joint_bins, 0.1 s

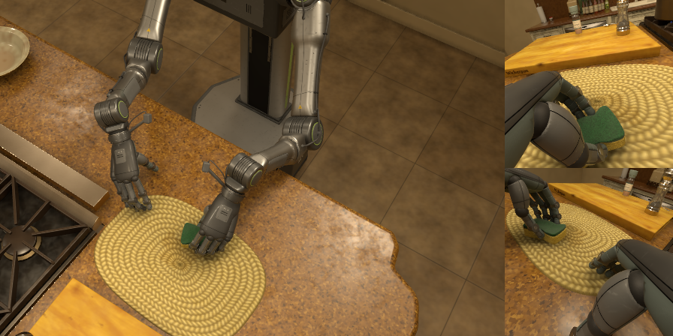R joints 64 -8 54 28 -72 5, 800 156 25, -14 39 -91, 87 48 7, 114, tips 18 -13 147, 25 124 148, 5 125 149, -15 126 145, -33 123 122. L joints 44 31 79 -151 73 -145, 857 371 33, 25 -34 -91, -93 -35 -12, 47, tips 20 -20 149, 25 -85 149, 5 -84 149, -15 -80 145, -33 -81 130. Torso joints 677. Camera 1313 821 1414, -45 -28 -85, -54 84 2

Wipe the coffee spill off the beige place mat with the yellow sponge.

128 128 128 128 128 128 255 128 128 128 128 128 128 128 128 128 128 128 128 128 128 128 127 132 125 133 126 125 70 128 128 128 128 128 128 128 128 128 128 128 128 128 128 128 128
